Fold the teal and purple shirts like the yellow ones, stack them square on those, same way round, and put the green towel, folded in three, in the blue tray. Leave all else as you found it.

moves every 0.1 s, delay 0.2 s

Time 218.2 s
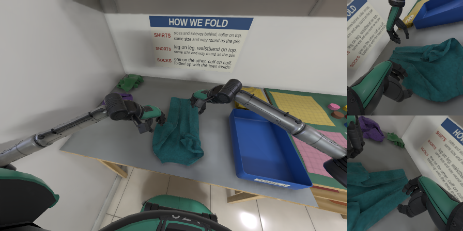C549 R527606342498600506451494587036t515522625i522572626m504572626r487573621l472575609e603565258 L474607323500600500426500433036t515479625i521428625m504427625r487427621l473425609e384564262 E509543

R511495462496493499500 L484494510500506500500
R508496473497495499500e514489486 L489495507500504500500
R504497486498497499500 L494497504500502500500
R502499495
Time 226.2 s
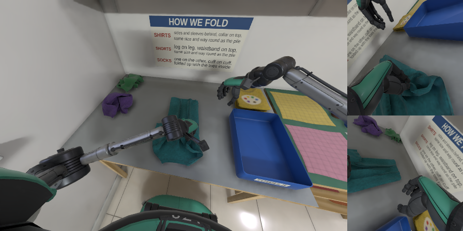C549 R556592346500600500448500585036t515522625i522572626m504572626r487573621l472575609e611555254 L513620314500600501437500422000t514461625i521449626m504451626r487453622l473451609e416586273 E509543

L483495502500508500500
L483495501499509500500
L485496501499507500500
L489497501500505500500
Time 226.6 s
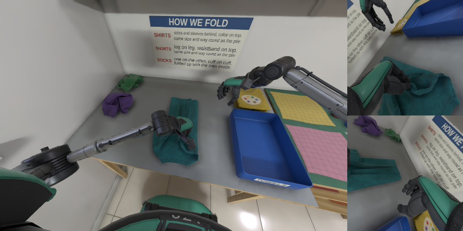C549 R556592346500600500448500585036t515522625i522572626m504572626r487573621l472575609e611555254 L507618314500600501429501430000t514461625i521449626m504452626r487453622l473451609e408582273 E509543

L495498500
hold
hold
hold
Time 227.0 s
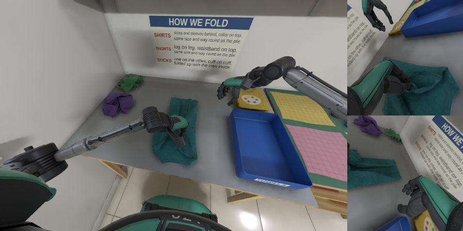C549 R556592346500600500448500585036t515522625i522572626m504572626r487573621l472575609e611555254 L503617315500600500425500434000t514461625i521449626m504452626r487453622l473451609e405580272 E509543

hold
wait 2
L497501500500502500500
L494502500500503500500
L490503501500504500500
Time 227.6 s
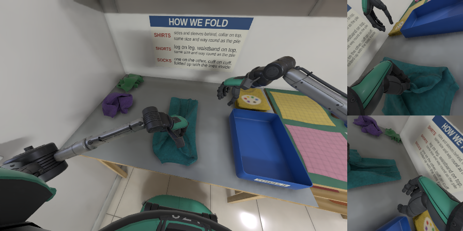C549 R556592346500600500448500585036t515522625i522572626m504572626r487573621l472575609e611555254 L503617315500600500424500435000t514461625i521450626m504452626r487453622l473451609e405580272 E509543

L487504500500505500500
L486504501500506500500
L486505500500507500500
L485505501500507500500
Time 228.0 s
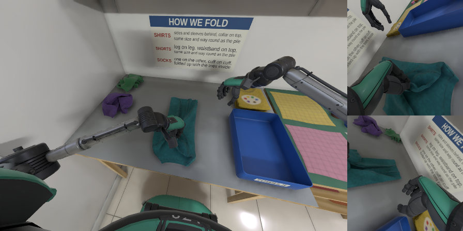C549 R556592346500600500448500585036t515522625i522572626m504572626r487573621l472575609e611555254 L498618315500600501420500440000t514461625i521450626m504452626r487453622l473451609e400577271 E509543

L486505500499506500500
L489503500499505500500
L492502500500504500500
L495501500
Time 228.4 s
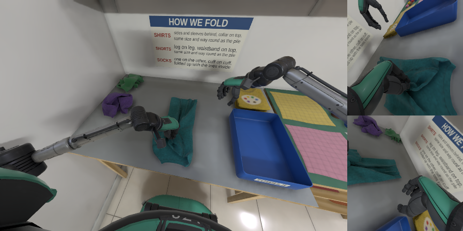C549 R556592346500600500448500585036t515522625i522572626m504572626r487573621l472575609e611555254 L493620315500600500415500447000t514461625i521450626m504452626r487453622l473451609e395574269 E509543

hold
hold
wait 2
L504495500500499500500
L509490500500498500500
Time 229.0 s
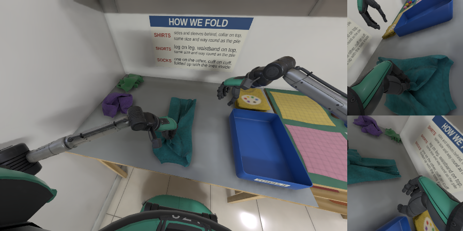C549 R556592346500600500448500585036t515522625i522572626m504572626r487573621l472575609e611555254 L492620315500600500414500449000t514461625i521450626m504452626r487453622l473451609e394573268 E509543

L515484499500497500500
L518480499500496500500
L520478498500496500500
L521480498500496500500
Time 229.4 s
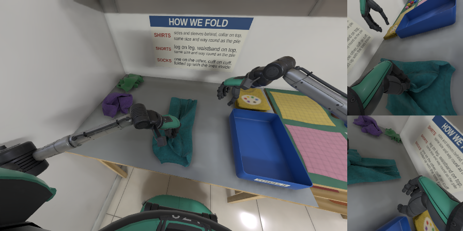C549 R556592346500600500448500585036t515522625i522572626m504572626r487573621l472575609e611555254 L497615315500600500416500446000t514461625i521450626m504452626r487453622l473451609e398575271 E509543

L523483498500495500500
L524487498500494500500
L526489498500493500500
L528491498500493500500
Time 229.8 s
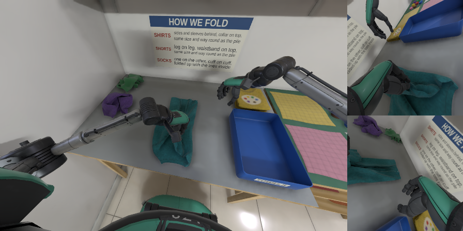C549 R556592346500600500448500585036t515522625i522572626m504572626r487573621l472575609e611555254 L506608314500600500420500440000t514461625i521450626m504452626r487453622l473451609e407578277 E509543

L529491497500493500500
L529493496500493500500
L529495496501493500500
L529497496501494500500e531503509
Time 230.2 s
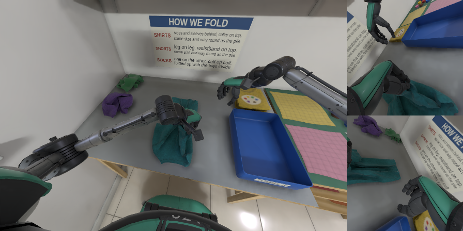C549 R556592346500600500448500585036t515522625i522572626m504572626r487573621l472575609e611555254 L517605313500600500426500432000t514461625i521450626m504452626r487453622l473451609e420582281 E509543

L528502496500496500500
L527505496
L522508496
L516505497
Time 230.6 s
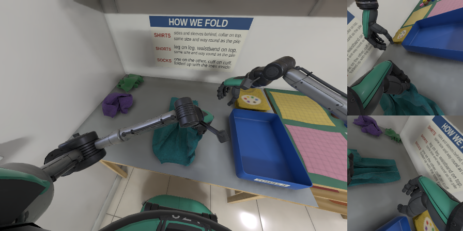C549 R556592346500600500448500585036t515522625i522572626m504572626r487573621l472575609e611555254 L528606312500600500431500428000t514461625i521450626m504452626r487453622l473451609e431583284 E509543

L508503498
hold
L500500500
hold
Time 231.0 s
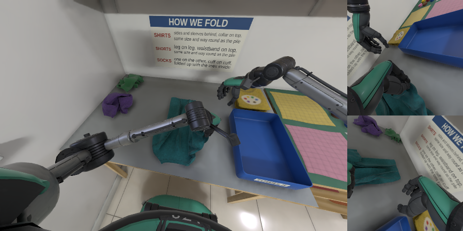C549 R556592346500600500448500585036t515522625i522572626m504572626r487573621l472575609e611555254 L533607311500600500430500428000t514461625i521450626m504452626r487453622l473451609e435584284 E509543

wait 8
L495499500
L490497501500501500500
L484496502500502500500
L481495503500503500500
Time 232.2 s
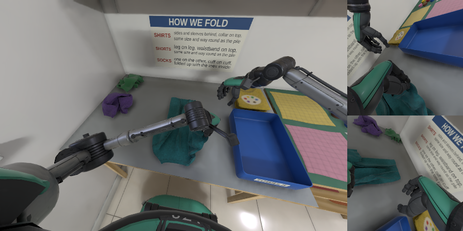C549 R556592346500600500448500585036t515522625i522572626m504572626r487573621l472575609e611555254 L531607311500600500430500428000t514461625i521450626m504451626r487453622l473451609e433584284 E509543

L479495503500503500500
L479495503500503500500
L479499502500504500500
L478503503500504500500
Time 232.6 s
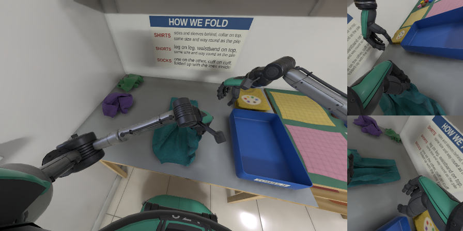C549 R556592346500600500448500585036t515522625i522572626m504572626r487573621l472575609e611555254 L523605312500600500427500431000t514461625i521450626m504452626r487453622l473451609e426583283 E509543

L479507502500505500500
L479509502500505500500
L480511502500505500500
L480513502500504501500
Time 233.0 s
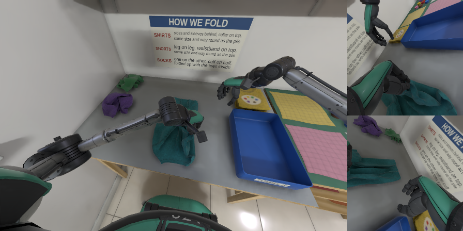C549 R556592346500600500448500585036t515522625i522572626m504572626r487573621l472575609e611555254 L515607313500600500423501436000t514461625i521450626m504452626r487453622l473451609e416581280 E509543

L481514501499504501500
L483514502500505500500e480493492
L485516501500505500500e481493492
L486517501500505500500
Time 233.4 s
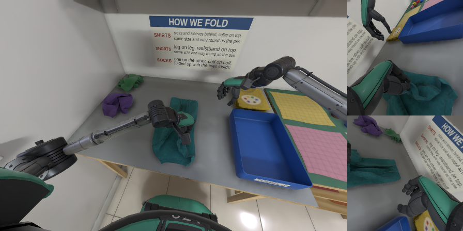C549 R556592346500600500448500585036t515522625i522572626m504572626r487573621l472575609e611555254 L507613314500600500419500441000t514461625i521450626m504452626r487453622l473451609e408579276 E509543

L486518501500504500500
L487518501500504500500
L490516500500504500500
L493511500500503500500
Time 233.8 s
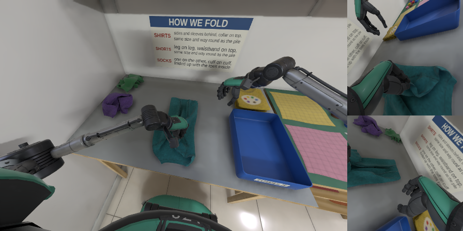C549 R556592347500600500448500585036t515522625i522572626m504572626r487573621l472575609e611555254 L502620314500600500416500446000t514461625i521450626m504452626r487453622l473451609e402578273 E509543

L496506500
hold
hold
hold
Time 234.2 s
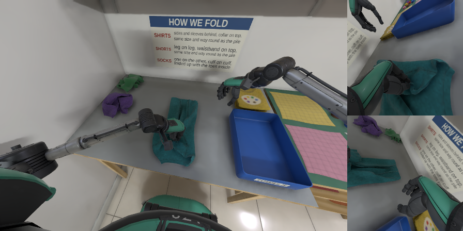C549 R556592346500600500448500585036t515522625i522572626m504572626r487573621l472575609e611555254 L500623315500600500414500448000t514461625i521450626m504452626r487453622l473451609e400577272 E509543

L500502500
L499504500
L499506500
L499505500
hold
L500501500
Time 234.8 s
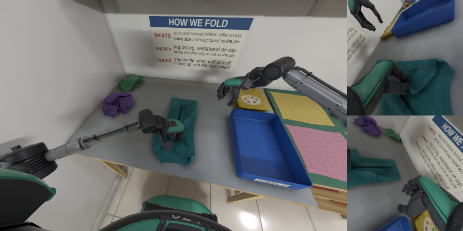C549 R556592347500600500448500585036t515522625i522572626m504572626r487573621l472575609e611555254 L499625315500600500414500448000t514461625i521450626m504452626r487453622l473451609e400577271 E509543

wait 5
Lt504469485i498517492m501507495r500498500l499498501
Lt503487494i500500499m500495499r499489501l498492501
Lt501509499i500486501m500484501r500479501l499481501
Lt501518500i499480500m501481501r500478500l500479500
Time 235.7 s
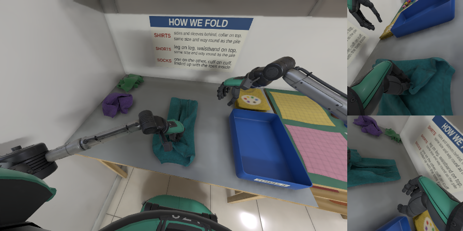C549 R556592347500600500448500585036t515522625i522572626m504572626r487573621l472575609e611555254 L499625315500600500414500448000t514460625i522448626m504450625r487450622l472449610e400577271 E509543

Lt501523501i499480499m501484500l501486500
Lt500518500i500488499m500489499r501493499l501492499
Lt500506500i500496499l501495499
Lt500499500
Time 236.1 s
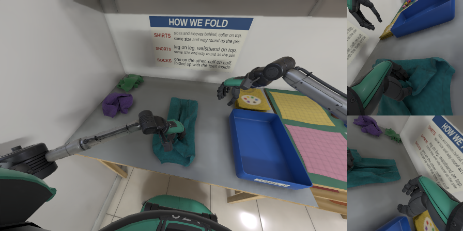C549 R556592346500600500448500585036t515522625i522572626m504572626r487573621l472575609e611555254 L499625315500600500414500448036t515480624i521427625m504430625r487428622l472429610e400577271 E509543

Li500501500
hold
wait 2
L498495500
L495488500
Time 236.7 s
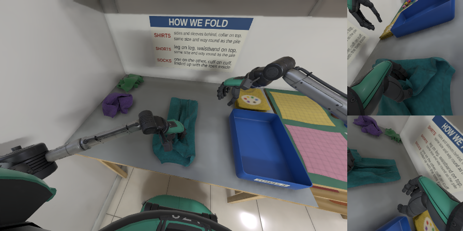C549 R556592346500600500448500585036t515522625i522572626m504572626r487573621l472575609e611555254 L499625315500600500414500448036t515479624i521428625m504428625r488427621l473425609e400577271 E509543

L492477501
L488468503
L484464508500499500500
L481466515500498500500
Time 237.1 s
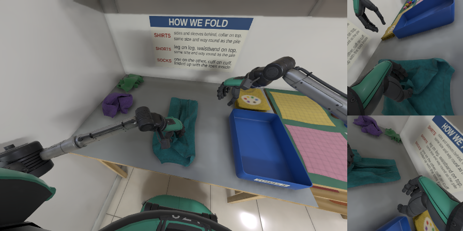C549 R556592346500600500448500585036t515522625i522572626m504572626r487573621l472575609e611555254 L496617315500600501414500448036t515479624i521428625m504427625r488427621l473425609e397574272 E509543

L479468523500498500500
L477470530499498500500
L476472535499498500500
L475475539500497500500
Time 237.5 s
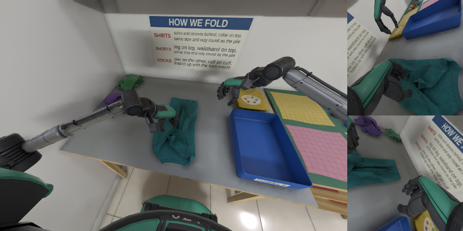C549 R556592347500600500448500585036t515522625i522572626m504572626r487573621l472575609e611555254 L488604324500600500416500446036t515479624i521428625m504427625r488427621l473425609e393567273 E509543

L475477541
L475480542500498500500
L475484541500498500500
L475489539500498500500
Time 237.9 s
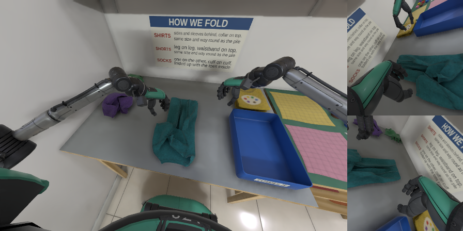C549 R556592347500600500448500585036t515522625i522572626m504572626r487573621l472575609e611555254 L478595340500600500418500443036t515479624i521428625m504427625r488427621l473425609e393562277 E509543

L476492538500498500500
L477494538
L477496539
L477497540
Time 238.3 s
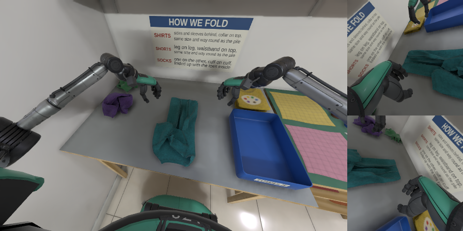C549 R556592346500600500448500585036t515522625i522572626m504572626r487573621l472575609e611555254 L468591356500600500419500441036t515479624i521428625m504427625r488427621l473425609e396561281 E509543

L477497541
L477496541
L479497536
L483498528
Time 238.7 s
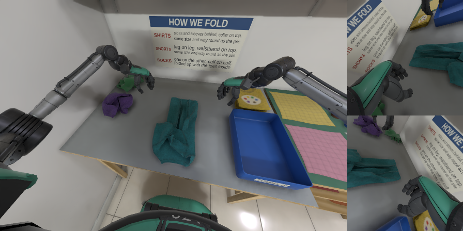C549 R556592346500600500448500585036t515522625i522572626m504572626r487573621l472575609e611555254 L459590372501600500419500441036t515479624i521428625m504427625r488427621l473425609e402559287 E509543

L490498518
L496498508
L499500502500500501500
hold
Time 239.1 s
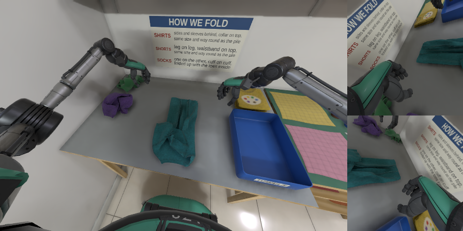C549 R556592346500600500448500585036t515522625i522572626m504572626r487573621l472575609e611555254 L454589381501600500419501441036t515479624i521428625m504427625r488427621l473425609e407557291 E509543

hold
R490501498t500501500i499499500m500499500r500499500l500499500
R478503497
R462505494500498500500i500499500
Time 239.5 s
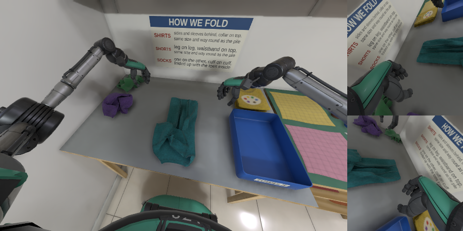C549 R555592346500600500448500586035t515522625i521572626m504572626r487573621l472575609e611555254 L454589381500600500419500441036t515479624i521428625m504427625r488427621l473425609e407557292 E509543

R453506493
R448506492500497500500e484506518
R447506492500497500500e481506519
R448506492500497500500e479507519
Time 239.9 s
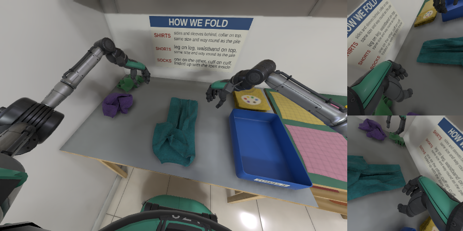C549 R538594344500600500446500584034t515522625i521571626m504572626r487572621l472574609e606558260 L454589381500600500419500441036t515479624i521428625m504427625r488427621l473425609e407557292 E509543

R447506492501498500500e476508519
R448508493501498500500
R449509493500497501500
R450512494500497501500
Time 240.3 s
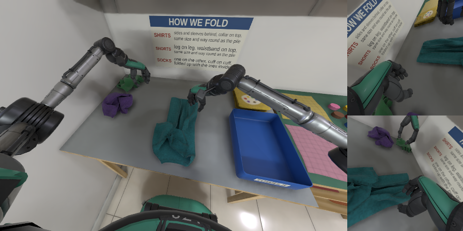C549 R517597341500600500443500582034t515522625i521571626m504571626r487572621l472574609e596560268 L454589381500600500419500441036t515479624i521428625m504427625r488427621l473425609e407557292 E509543

R451514494500497500500
R452518494500496500500
R453522494500496500500
R454526494500496500500
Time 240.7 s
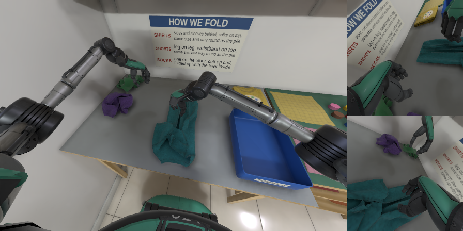C549 R497603338500600500439500580034t515522625i521571626m504571626r487572621l472574609e583565274 L454589381500600500419500441036t515479624i521428625m504427625r488427621l473425609e407557292 E509543

R455526495501496500500e467509507
R463521496501497501500e473506505
R473515497501498501500
R486508498 L500499499
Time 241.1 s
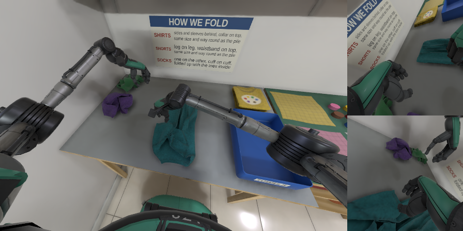C549 R480613336500600500435500576034t515522625i521571626m504571626r487572621l472574609e570568277 L454589381500600500419500441036t515479624i521428625m504427625r488427621l473425609e407557292 E509543

hold
hold
hold
hold
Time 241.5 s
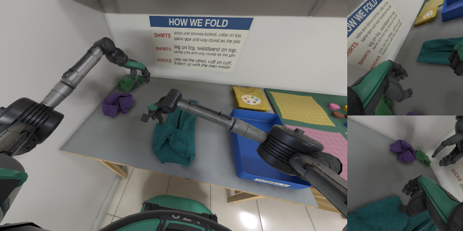C549 R476615336500600500435500576034t515522625i521571626m504571626r487572621l472574609e567569278 L454589381500600500419500441036t515479624i521428625m504427625r488427621l473425609e407557291 E509543

R500503500
R499506500
R499511499
R499513500
R499516500
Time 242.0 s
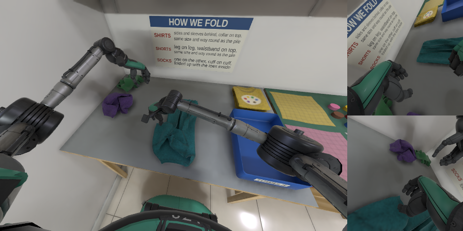C549 R476616336500600500435500576034t515522625i521571626m504571626r487572621l472574609e567570277 L454589381500600500419500441036t515479624i521428625m504427625r488427621l473425609e407557291 E509543

R498516500
R499516499
R499514499
R499512500
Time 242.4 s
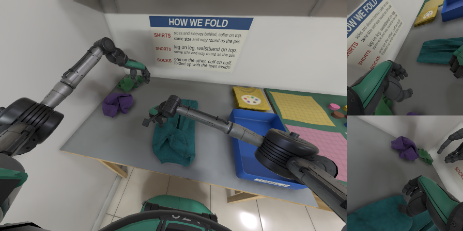C549 R475623336500600500435500576034t515522625i521571626m504571626r487572621l472574609e566573276 L454589381500600500419500441036t515479624i521428625m504427625r488427621l473425609e407557291 E509543

R499509500
R500505500
hold
hold
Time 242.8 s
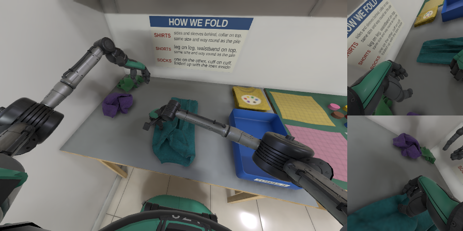C549 R475627336500600500435500576034t515522625i521571626m504571626r487572621l472574609e565574275 L454589381500600500419500441036t515479624i521428625m504427625r488427621l473425609e407557292 E509543

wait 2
Rt500506500i500494500m500494500r500495500l500495500
hold
Ri500494500m500494500r500495500l500495500
Rt500506500i500494500m500494500r500495500l501494500
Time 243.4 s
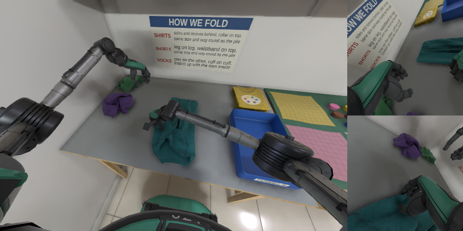C549 R475627336500600500435500576030t515523625i521568626m504569626r487569622l472572609e565574275 L454589381500600500419500441036t515479624i521428625m504427625r488427621l473425609e407557292 E509543

Rt500506500i500494500m500494500r500495500l501494500
Rt500506500i500494500m500494500r500495500l500494500
Rt501507499i500494499m500494499r500495500l500494500
Rt501508499i500494499m500494499r500495500l500494500
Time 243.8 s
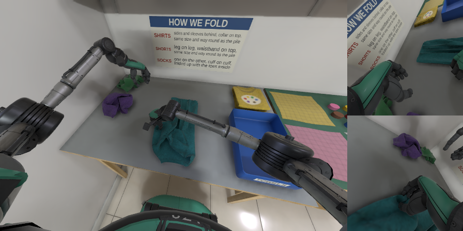C549 R475627336500600500435500576018t514528625i521561626m504561626r487563622l473565609e565574275 L454589381500600500419500441036t515479624i521428625m504427625r488427621l473425609e407557292 E509543

Ri500494500m500494500r500495500l500494500
Rt500506500r500495500l500494500
Rt500505500i500495500m500495500r500495500l500494500
Rt500506500i500494499m500494500r500495500l500494500
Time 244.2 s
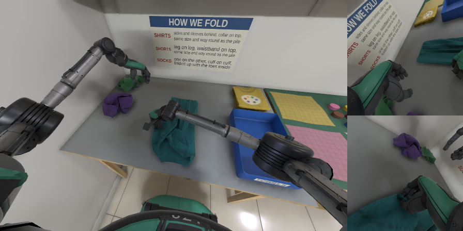C549 R475627336500600500435500576005t515534624i521554626m504554625r487557622l472557610e565574275 L454589381500600500419500441036t515479624i521428625m504427625r488427621l473425609e407557292 E509543

Rt500507500i500494499m500494500r500495500l500494500
Rt501508498i499497499m500498499r500494500
Rt502522492i498489495m501494496
Rt504534484i497483492m501489494
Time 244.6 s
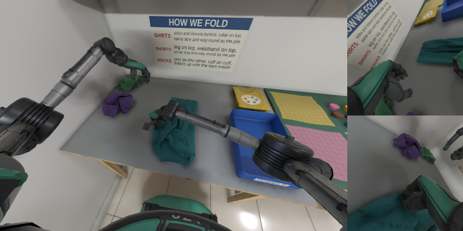C549 R475627336500600500435500576000t514536626i522550626m504550627r487551622l472550610e565574275 L454589381500600500419500441036t515479624i521428625m504427625r488427621l473425609e407557292 E509543

Rt505538482i498481491m501488494
hold
Rm502490495
hold
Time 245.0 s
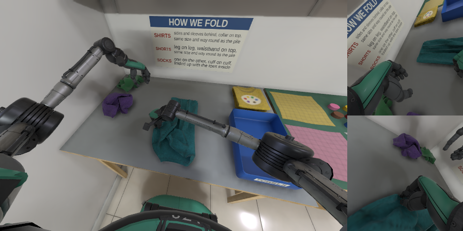C549 R475627336500600500435500576000t514538625i522549625m503549626r487547622l472549610e565574275 L454589381500600500419500441036t515479624i521428625m504427625r488427621l473425609e407557292 E509543

hold
hold
R500498500500499500500
R500492499500498500500
R499483497500497500500
